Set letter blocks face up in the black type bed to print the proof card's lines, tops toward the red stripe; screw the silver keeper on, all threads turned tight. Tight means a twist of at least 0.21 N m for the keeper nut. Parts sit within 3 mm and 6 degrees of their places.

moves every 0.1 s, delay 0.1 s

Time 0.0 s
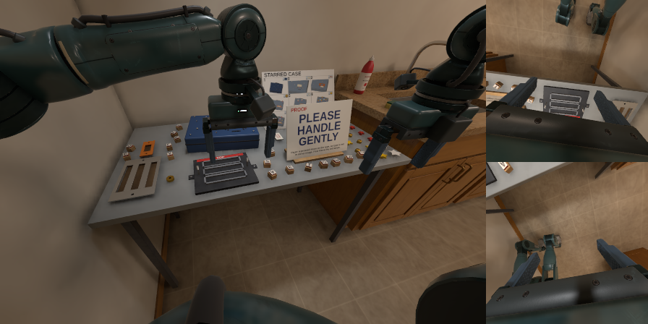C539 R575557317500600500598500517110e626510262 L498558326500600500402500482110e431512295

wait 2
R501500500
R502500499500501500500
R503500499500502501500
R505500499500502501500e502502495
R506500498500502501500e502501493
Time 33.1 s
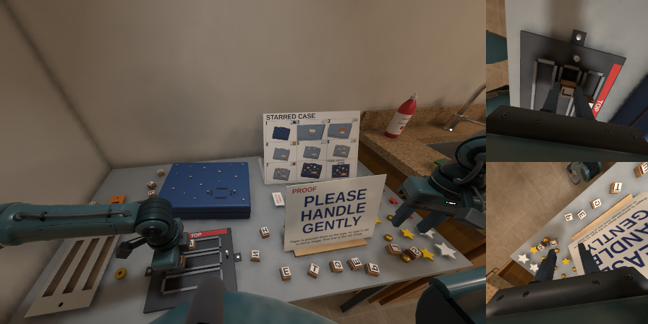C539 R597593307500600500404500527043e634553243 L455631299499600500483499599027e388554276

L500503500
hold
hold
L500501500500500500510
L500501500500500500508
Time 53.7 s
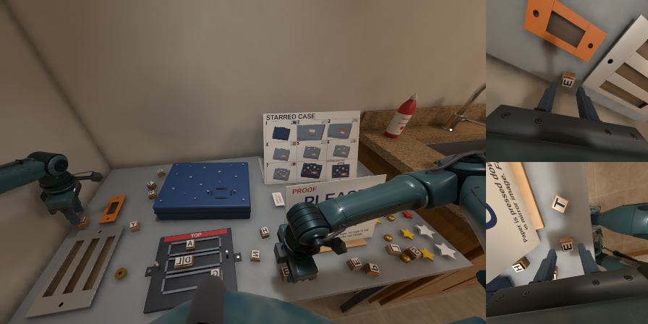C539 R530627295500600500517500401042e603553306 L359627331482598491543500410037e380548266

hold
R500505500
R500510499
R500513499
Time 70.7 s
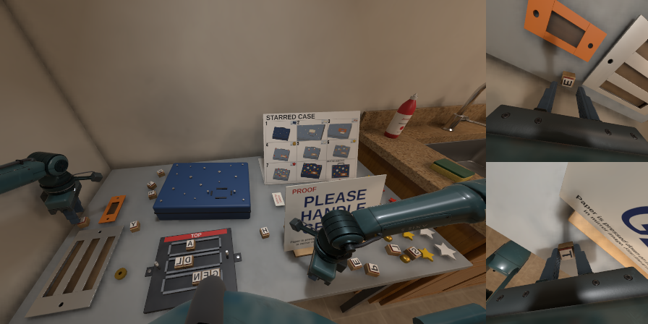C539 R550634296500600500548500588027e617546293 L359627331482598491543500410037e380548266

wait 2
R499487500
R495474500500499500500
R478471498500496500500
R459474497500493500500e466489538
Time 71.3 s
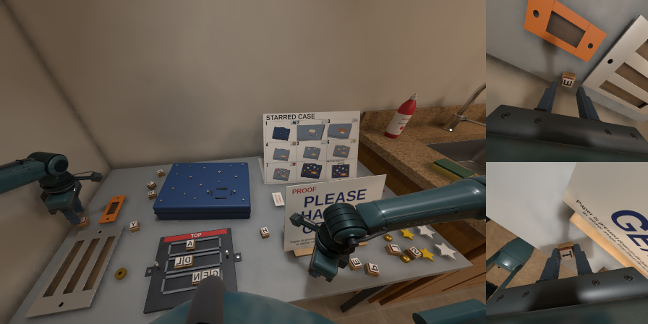C539 R548627296500600500547500588027e617543293 L359627331482598491543500410037e380548266

R445481497500489500500e447491549
R440490495499487500500e437496548
R438495494499485500500
R438497495500484501500
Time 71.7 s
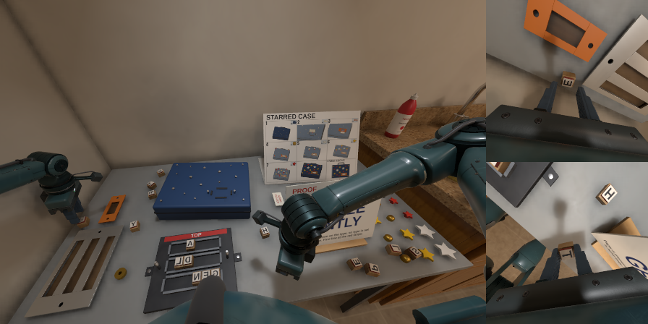C539 R525620294501600500531500595027e596540311 L359627331482598491543500410037e380548266

R438499495500484501500
R438500494500484501500
R438500495500484501500
R438500495500485501500
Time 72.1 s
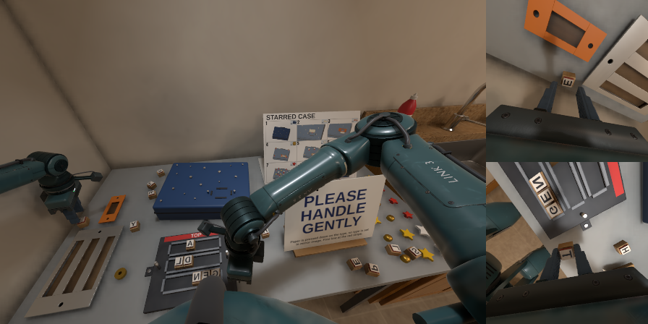C539 R498620291501600500507500600027e566542321 L359627331482598491543500410037e380548266

R441501495500487501500
R444502496500489501500
R452502497500491501500
R463503498500494501500
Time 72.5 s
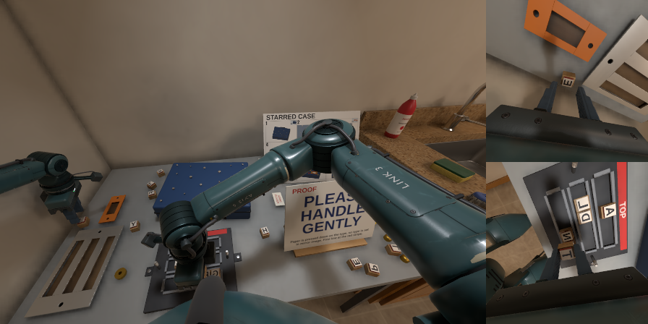C539 R473620289501600500488500599027e541545319 L359627331482598491543500410037e380548266

R478507500500497501500
R490509500500498501500
R497507501
hold
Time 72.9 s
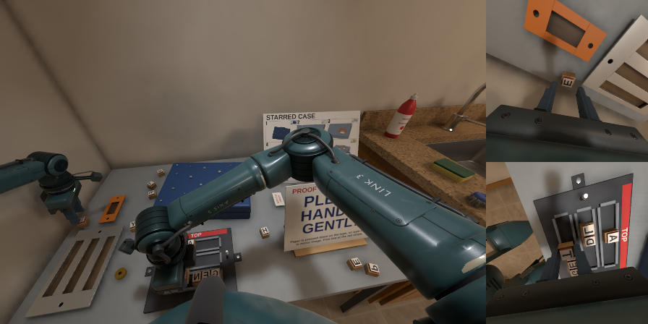C539 R464623288500600499483501599027e531548316 L359627331482598491543500410037e380548266

hold
R500500500
R500500500
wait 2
R502504501501500499500
R503509501
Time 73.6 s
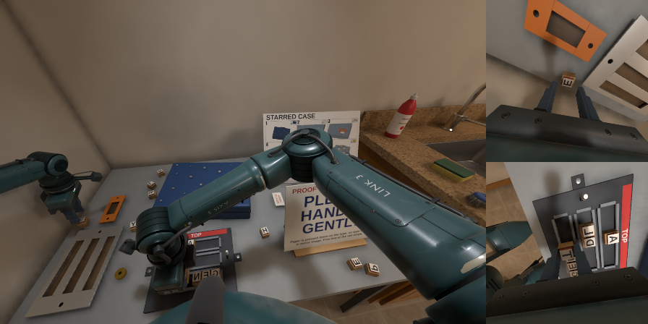C539 R464623288500600500483500599027e531548316 L359627331482598491543500410037e380548266

R502512500
R501512500
R501511500
R501509500
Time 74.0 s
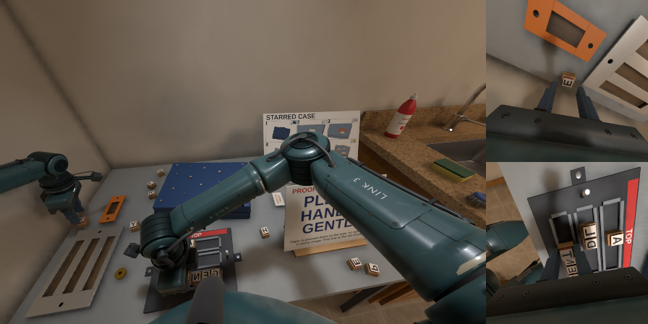C539 R465628288501600500483500599027e530551316 L359627331482598491543500410037e380548266

R501507500
R501505500
R501504501
R500503501
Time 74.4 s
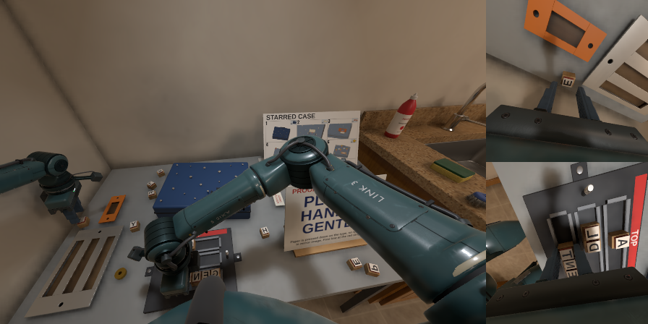C539 R465631288501600500483500599027e531552316 L359627331482598491543500410037e380548266

hold
hold
R500501500500500500510
R500501500500500500508
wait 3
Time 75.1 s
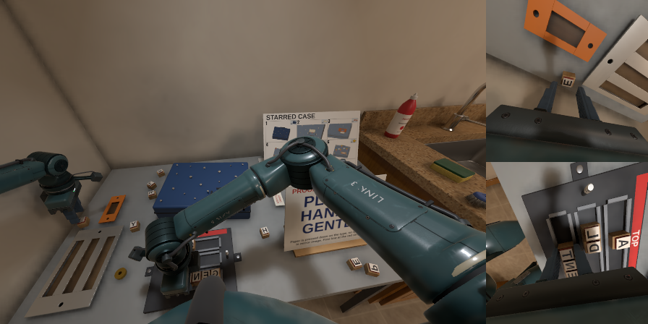C539 R465631289501600500483500599027e530552316 L359627331482598491543500410037e380548266

hold
R500501500
hold
hold
hold
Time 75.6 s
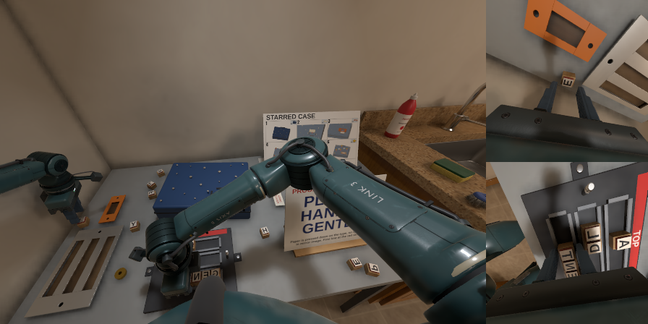C539 R465632289501600500483500599035e531552316 L359627331482598491543500410037e380548266

R502486500500501500500 L499505500500501501500
R508473501500503500500 L499510500
R529473505500508500500 L500513500
R550481508500512500500 L500514500
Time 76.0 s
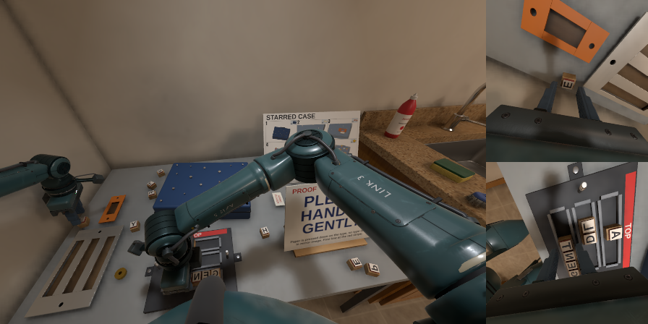C539 R468625289500600500487500599035e533549317 L359629331481598491542500409037e380549267

R562488509500516500500 L501512500
R565494509500520500500 L500508500
R566498509500522499500 L500505500
R566499510500524499500 L500502500500501500462
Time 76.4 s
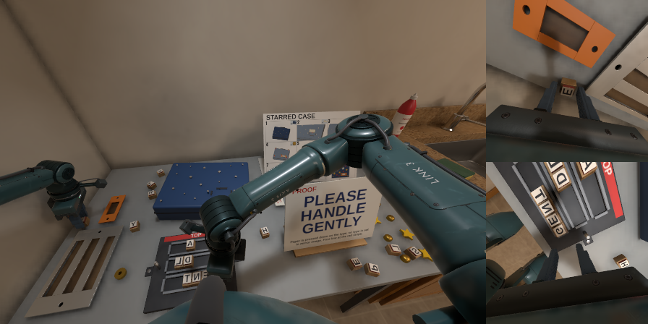C539 R495620293500600501513499599035e557543321 L359634331481598491542500409037e381551268

R566500509499525499500
R567501509499526500500e574495475
R567501509500528499500e574494465
R567500509500529499500e570497455
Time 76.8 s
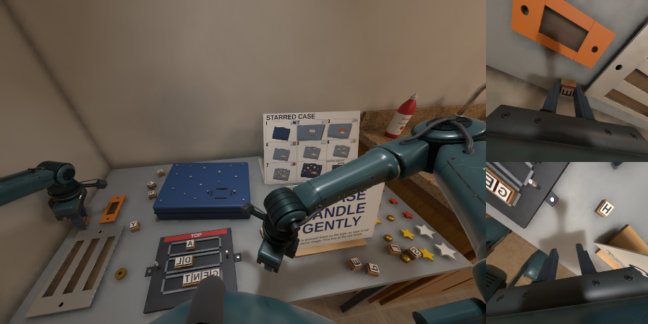C539 R527620298500600500554500584035e597540311 L359634331481598491541500409027e381552268

R567501509500528499500e565497446
R566500510500528499500
R566500509500528499500
R567501509500528499500
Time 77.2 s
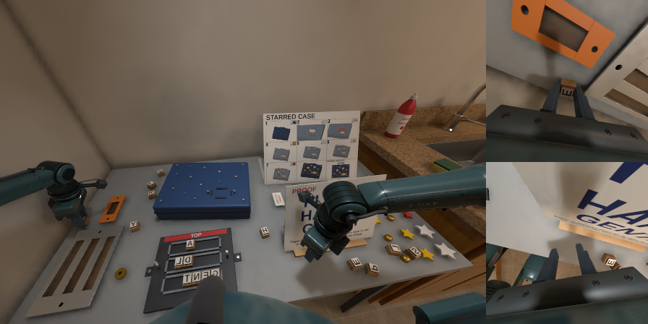C539 R551619302500600500581500559035e618540292 L359634331481598491541500409027e381551268

R567501509500527499500
R567500509500526499500
R567500509500524499500
R566501508500523499500
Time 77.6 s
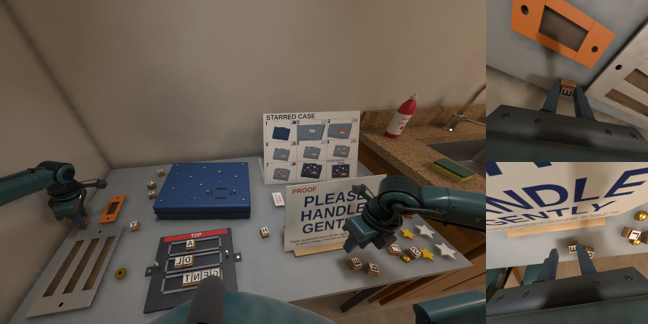C539 R580619307500600500597500522035e633543262 L359634331481598491541500409027e381551268

R565503508500521499500e503506462
R562505508500517499500e501506473
R552507507500513500500e500504484
R541509506500510499500e500502493
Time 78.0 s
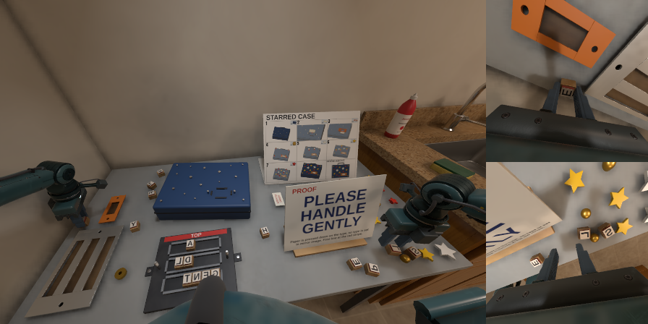C539 R607621311500600500600500494035e635545245 L359634331481598491541500409027e381552268

R525512504500506499500
R511513502
R503508501
hold
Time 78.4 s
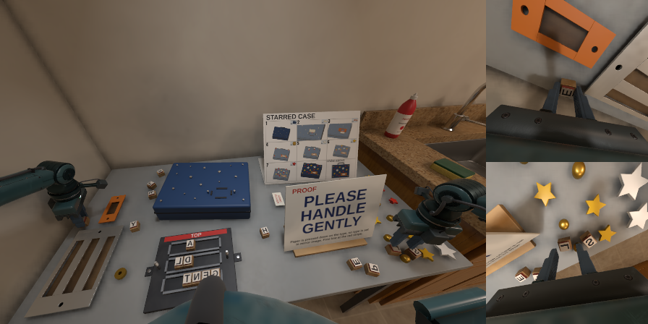C539 R616626312500600500599500486035e635546244 L359634331481598491541500409027e381551268

hold
hold
hold
L500486500
L504472500
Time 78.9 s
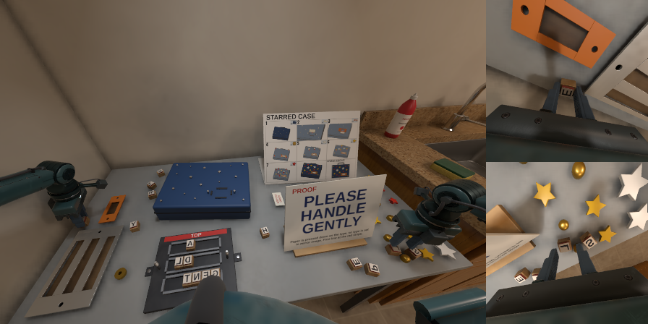C539 R616626312500600500599500486035e635546244 L359634331481598491541500409027e381551268

L522471502
L541479502e498487500
R500501500 L555491498e500488501
L562500491
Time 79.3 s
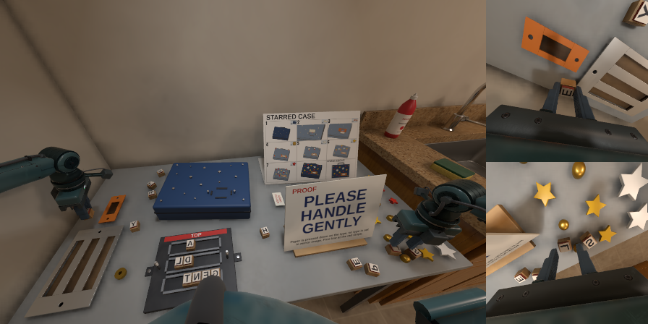C539 R616626312500600500599500486035e635546244 L375623332481598492541500409027e379545265

L564502486
L563501484500504500500
L556500486500521500500
L548499488500539499500e501496502
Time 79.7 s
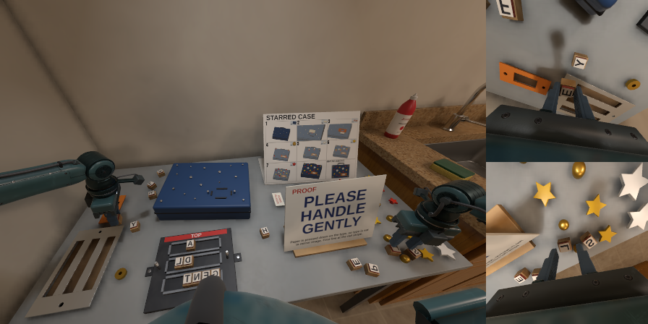C539 R616627312500600500599500486035e635546244 L402624326479598495528501404027e380545267

L540499490499549499500e501493502
L535499492499552500500
L533499493500552500500
L532499493500552500500
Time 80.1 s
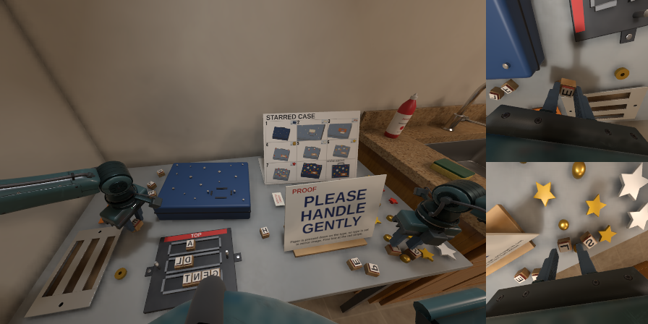C539 R616626312500600500599500486035e635546244 L418623323482598509454500411027e380542267

L531499494500552500500e500495501
L531499494500552500500e500494501
L530498493500552500500e499497500
L530499493500553500500e501495501
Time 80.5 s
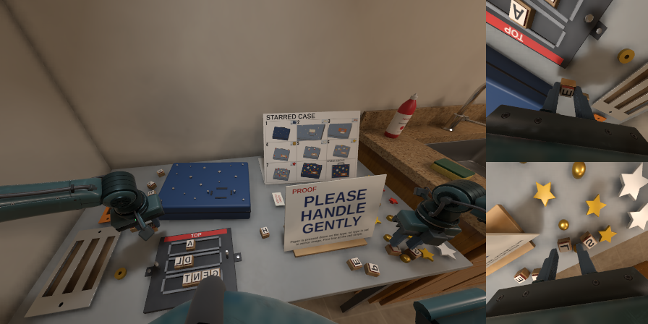C539 R616626312500600500599500486035e635546244 L430622321492598519408500461027e380541267

L530499493500553500500e503495504
L531498493500552500500e504496506
L533497492500553500500e508496510
L534497491500553500500e509496512
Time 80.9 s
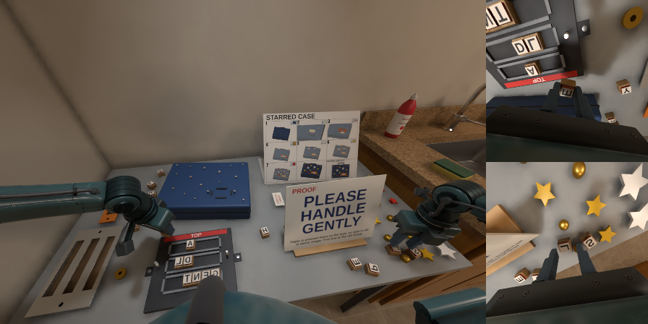C539 R616627312500600500599500486035e635546244 L444622318507598519408499539027e381540269

R500500500500501500500 L535497491500552500500e515497517
L536497492500549500500e518496520
L534498493500542500500
L530500494500533500500
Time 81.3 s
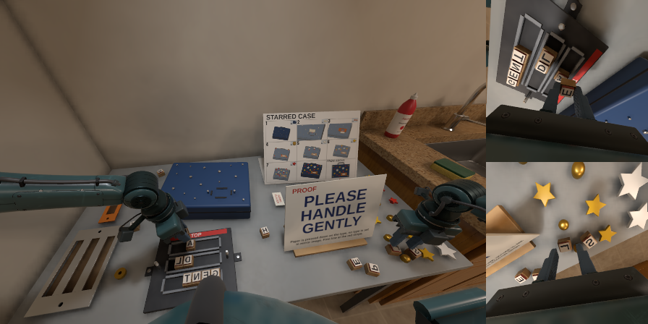C539 R616626312500600500599500485035e635546244 L459621314518598508459500591027e387538276

L519505495500520500500
L509509498501509500500
R500500500 L503507499501503499500
L500503500
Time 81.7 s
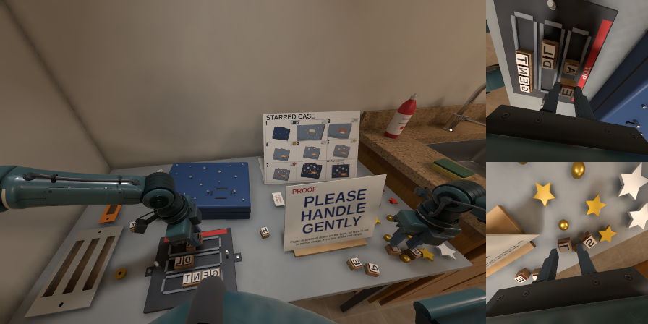C539 R616626312500600500599500485035e635546244 L467623313520598504485499599027e393540282

L500500500500500500500
L500500500
hold
hold
L500504500500500501500
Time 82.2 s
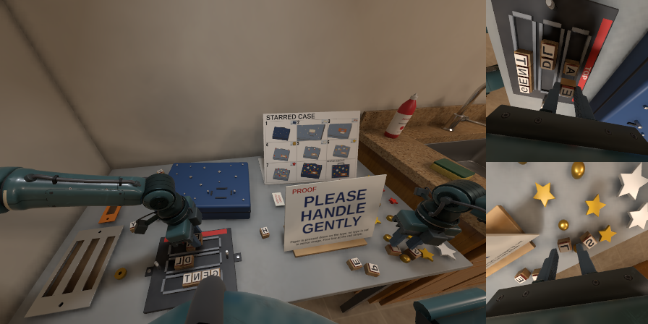C539 R616626312500600500599500485035e635546244 L467623313520598504485499599027e393540282

L500509501500499502500
L500512501500499502500
L499512500
L499510499
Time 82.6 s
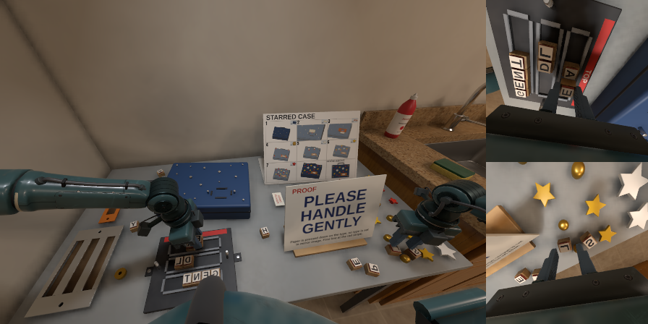C539 R616626312500600500599500485035e635546244 L466627313517598504484499599027e394541283

L499509500
L499507500
L499505500
L499504500
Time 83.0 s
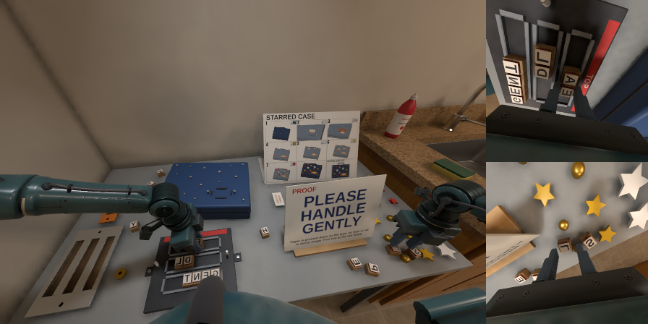C539 R616626312500600500599500485035e635546244 L466631313517598504484499599027e395544283

L499503500
hold
hold
L500501501500500500510
L500501501500500500508
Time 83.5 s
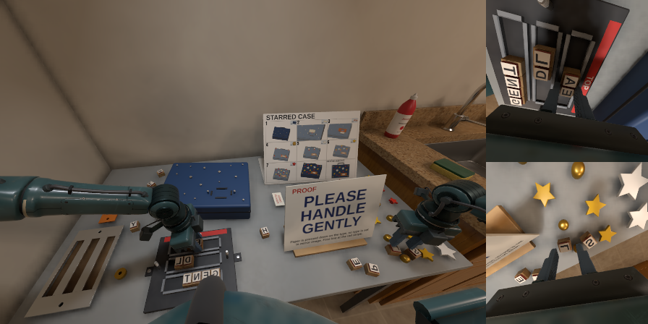C539 R616626312500600500599500485035e635546244 L466632313518598504484499599027e395544283

L500500500
hold
hold
hold
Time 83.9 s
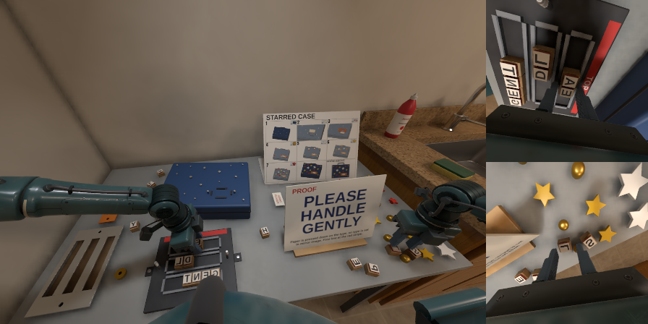C539 R616626312500600500599500485035e635546244 L466632313518598504484499599035e395544283

L500487500500498501500e499490500
L498473502499493501500e498481498
L491464508499481503500
L484462515498468504507
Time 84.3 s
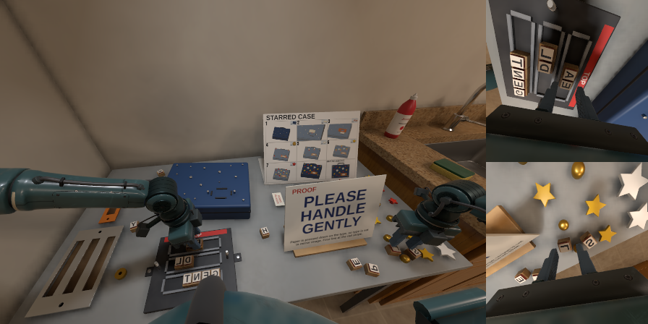C539 R616627312500600500599500485035e635546244 L465625314516599505476499597035e394541283

L477468521497459505500
L473477525496455505500e499485497
L471485526495453505500e501488499
L471489526494453504500e504492502
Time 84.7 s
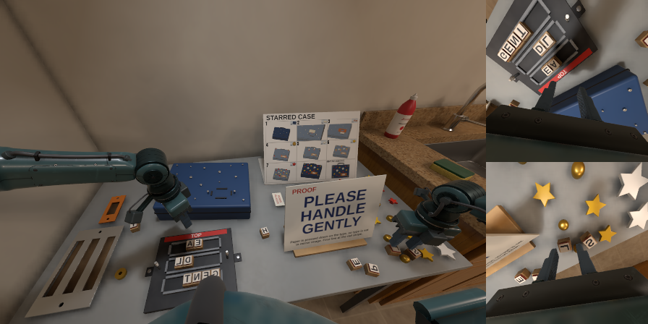C539 R616626312500600500599500485035e635545245 L454612323505600507423499564042e392532281

L472493526493452502500e504497503
L473495525493451501500e505499504
L475497523493451500500
L476498523493452500500
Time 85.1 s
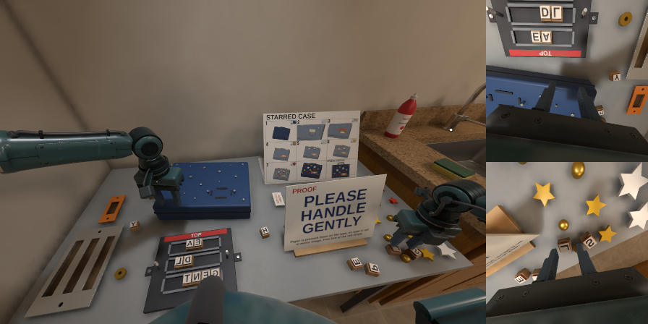C539 R616626312500600500599500485035e635546244 L442608334500600498400500496042e394530282

L476500523493452498500
L477500524494451497500e502506502
L478500524495451496500e502505502
L478500525496452495500e502506503
